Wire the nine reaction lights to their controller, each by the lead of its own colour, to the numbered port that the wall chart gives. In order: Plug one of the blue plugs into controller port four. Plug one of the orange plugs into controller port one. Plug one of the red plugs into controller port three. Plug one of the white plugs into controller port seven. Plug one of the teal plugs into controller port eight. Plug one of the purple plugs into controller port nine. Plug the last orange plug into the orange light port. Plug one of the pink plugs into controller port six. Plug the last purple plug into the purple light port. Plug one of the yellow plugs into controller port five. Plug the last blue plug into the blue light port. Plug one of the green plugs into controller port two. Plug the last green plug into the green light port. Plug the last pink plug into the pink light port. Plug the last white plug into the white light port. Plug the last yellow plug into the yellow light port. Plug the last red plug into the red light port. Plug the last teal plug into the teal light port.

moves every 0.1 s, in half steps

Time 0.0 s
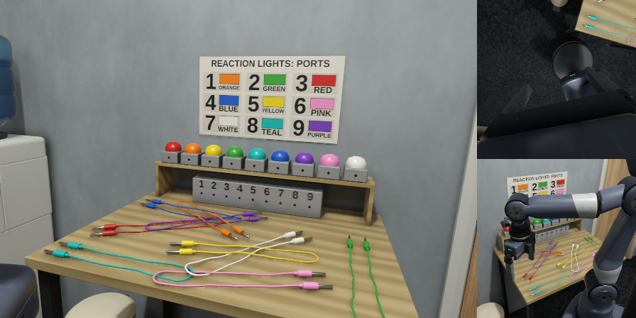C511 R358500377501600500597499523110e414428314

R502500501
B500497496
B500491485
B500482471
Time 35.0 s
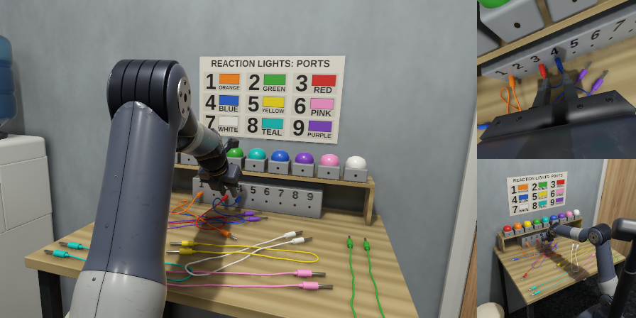C511 R496576472527573562592500460026e468502357

R578512430499536502500
R578512430498536499500
R577510428498536499500
R577510428498536499500
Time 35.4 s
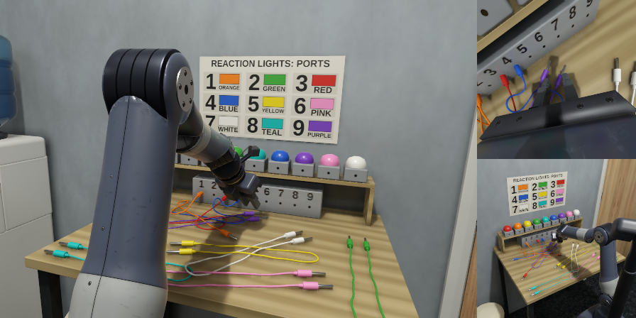C511 R513578457542574552578500437026e470500351

R577512428498536499500
R574512429500534500500
R570512431499532502500
R555508446499526502500
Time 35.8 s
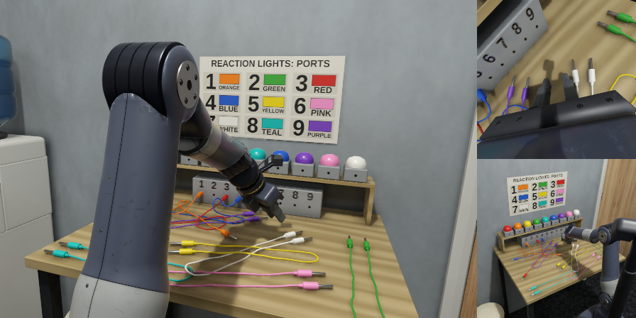C511 R529581442554575540559500419026e472499347

R539504463498518499500
R522502478498510499500
hold
R501500498500502500500
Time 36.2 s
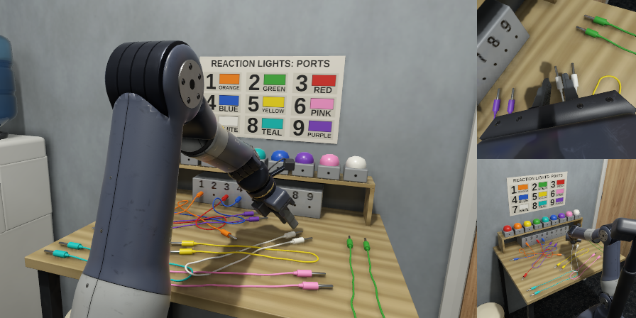C511 R534582437557575534552500415026e473499346

hold
hold
R501504498
R501514498
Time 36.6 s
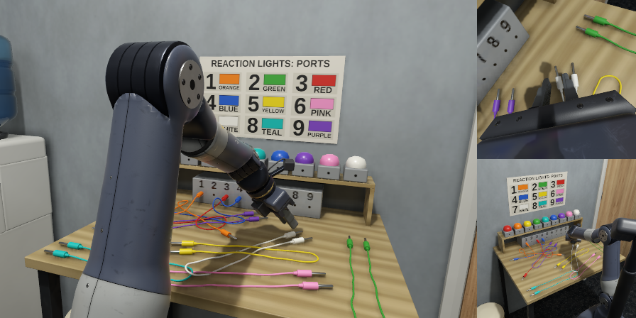C511 R534582437557575534551500414026e473499346

R501522498
R500526500
R500526500
R500522500500500500474
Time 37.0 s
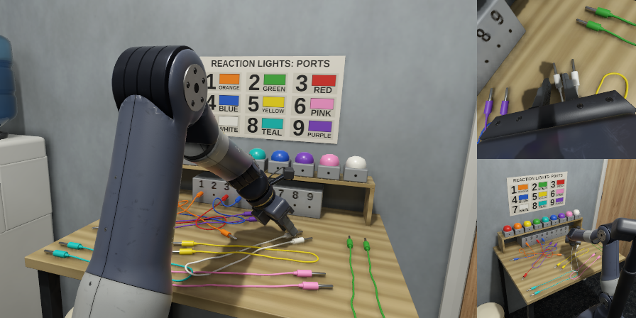C511 R534588437557575534551500414026e474500349

R501512498
hold
hold
hold
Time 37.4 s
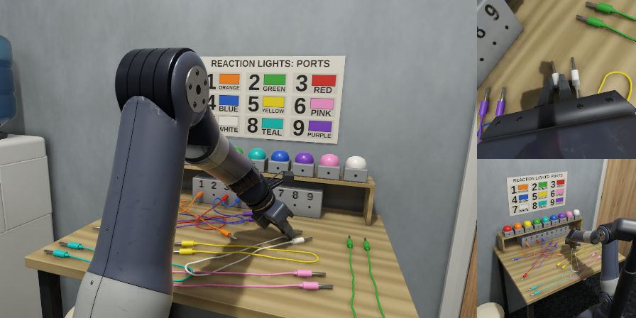C511 R534590437557575534551500414013e474500350

R498490499
R500476500
R498462511500492500500
R495456526500482500500
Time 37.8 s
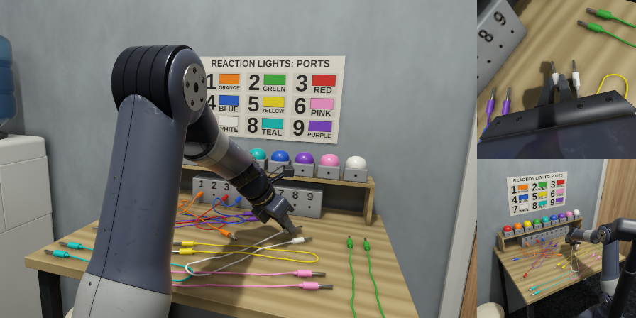C511 R534585438556575535553500415013e474499348

R492466540500468500500
R488482554500452500500
R485494562502442501500
R483496568502438501500
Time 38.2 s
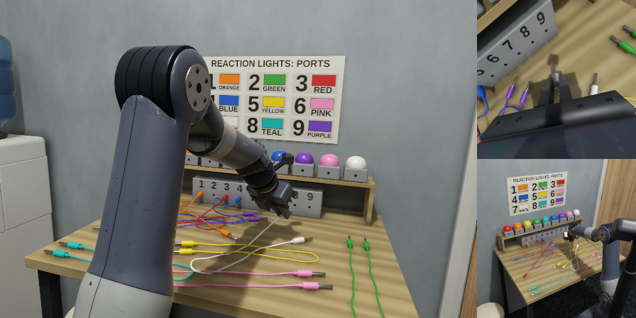C511 R532580449542575551578500437013e475500349

R484498564500442500500
R485502555500448500500
R491506547502464501500
R500510536502484501500
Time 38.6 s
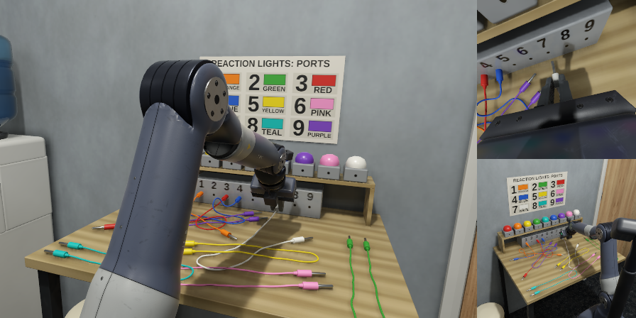C511 R529581462521575563595500469013e481504355

R503510521
R502504508
R500498500501500498500
hold
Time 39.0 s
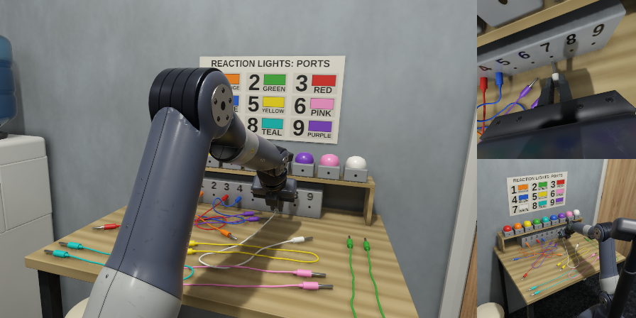C511 R529583465519575563596500470013e482505358

hold
hold
R500498500
R504498505
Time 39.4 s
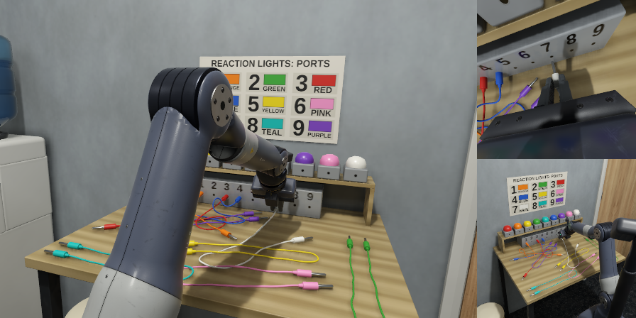C511 R529583465520575563596500470013e482505358

R505500511
R506500513
R506498516
R507498522
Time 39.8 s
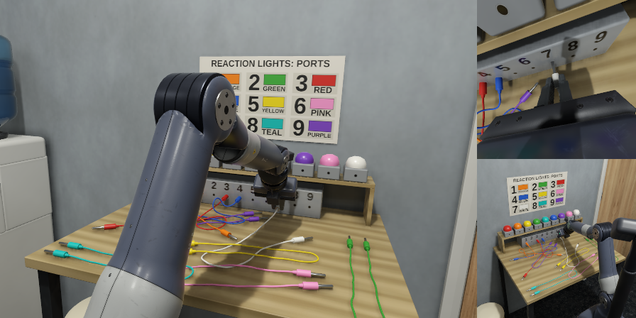C511 R531583469520575563596500470013e483506360

R508498527
R509498530
R511498531
R508498527
